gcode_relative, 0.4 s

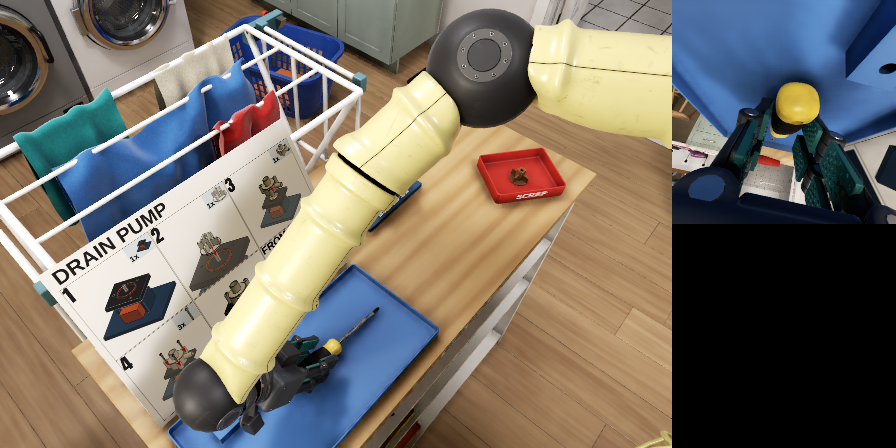R 655 125 36, -11 -70 -70, 99 -16 1, 32. Camera 418 387 817, 37 -51 -78, -80 -60 0

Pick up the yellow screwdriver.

G91 G1 X0.1 Y0.1 Z20.1 A0.0 B0.0 C0.0 S0.0
